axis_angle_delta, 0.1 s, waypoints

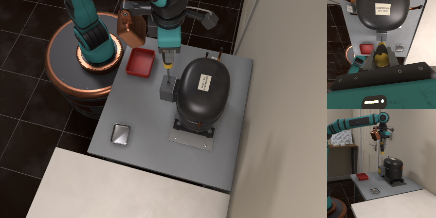R 650 -126 314, 0 0 -100, 61 -79 0, 31. Camera 876 -419 864, -24 27 -93, 79 61 -3

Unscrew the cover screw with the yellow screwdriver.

position: -0.1 0.0 -0.5; rotation: 0.01 0.01 1.00 2.0; gripper: 2.2
